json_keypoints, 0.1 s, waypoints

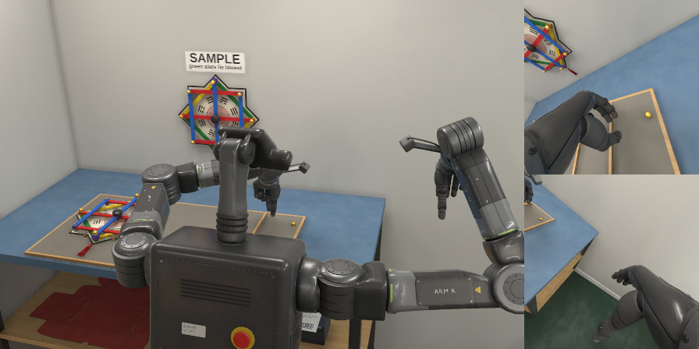R 365 -413 277, 0 0 -100, 100 0 0, 96, tips 15 -12 123, 21 106 124, 4 106 125, -13 107 122, -28 104 102. L 636 67 73, -1 0 -100, -93 -36 1, 23, tips 15 -27 125, 24 -66 125, 6 -66 126, -10 -40 65, -21 -39 59. Base. Camera -858 -352 853, 88 26 -39, 28 -96 -3
{"right": {"points": [365.4, -413.5, 397.1, 307.2, -413.4, 277.2, 423.2, -413.4, 277.1], "thumb": [15.0, -12.0, 123.1], "index": [21.1, 105.6, 124.2], "middle": [4.0, 106.2, 125.3], "ring": [-12.5, 106.7, 121.6], "little": [-28.1, 104.4, 102.2]}, "left": {"points": [637.0, 67.5, 192.9, 615.9, 59.6, 73.1, 656.2, 75.1, 72.7], "thumb": [14.8, -27.4, 124.7], "index": [23.7, -65.7, 125.3], "middle": [6.0, -65.5, 125.8], "ring": [-9.5, -40.4, 65.4], "little": [-21.3, -39.3, 59.3]}, "base": [0.0, 0.0, 0.000]}

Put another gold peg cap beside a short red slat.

{"right": {"points": [365.4, -412.8, 397.1, 307.3, -412.7, 277.1, 423.3, -412.7, 277.0]}, "left": {"points": [660.0, 10.7, 182.0, 639.5, 2.9, 62.1, 680.2, 17.8, 62.0], "index": [23.7, -66.1, 125.1], "middle": [6.0, -64.7, 125.8], "ring": [-9.6, -40.4, 65.5], "little": [-21.5, -39.3, 59.7]}, "base": [-0.1, 0.3, 0.000]}
